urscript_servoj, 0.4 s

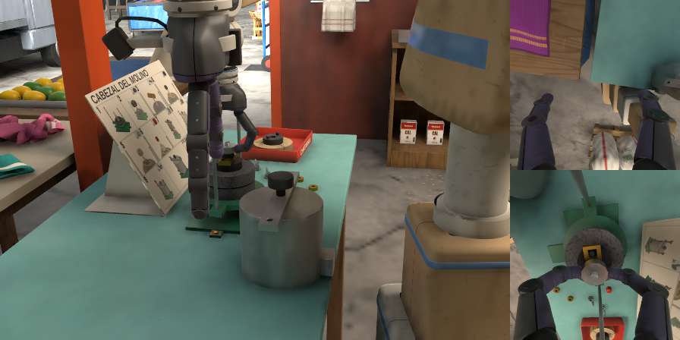R joints 82 30 -98 79 -77 -5 160, 428 -265 138, -1 0 -100, 94 -35 0, 31, tips 0 -25 130, 0 23 130. L joints 121 44 -114 101 -84 21 -126, 392 339 328, 0 0 -100, 0 -100 0, 126, tips 0 75 146, 0 -74 147. Torso joints 601. Base. Camera 327 846 522, 4 -93 -36, -100 -3 -3
servoj([1.4306, 0.5160, -1.7036, 1.3802, -1.3470, -0.0851, 2.7881]) # right
rq_move(193) # right
set_thumb([0.000, -0.025, 0.130]) # right
set_index([0.000, 0.023, 0.130]) # right
servoj([2.1138, 0.7640, -1.9938, 1.7665, -1.4602, 0.3639, -2.1994]) # left
rq_move(0) # left
set_thumb([0.000, 0.075, 0.146]) # left
set_index([0.000, -0.074, 0.147]) # left
set_torso([0.601])
set_base([0.000, 0.000, 0.0000])

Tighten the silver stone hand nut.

servoj([1.5144, 0.5001, -1.8680, 1.4111, -1.2395, -0.0019, 1.9076]) # right
rq_move(179) # right
set_thumb([0.000, -0.027, 0.130]) # right
set_index([0.000, 0.026, 0.130]) # right
servoj([2.1124, 0.7642, -1.9941, 1.7673, -1.4590, 0.3626, -2.1986]) # left
set_base([0.000, 0.000, 0.0003])
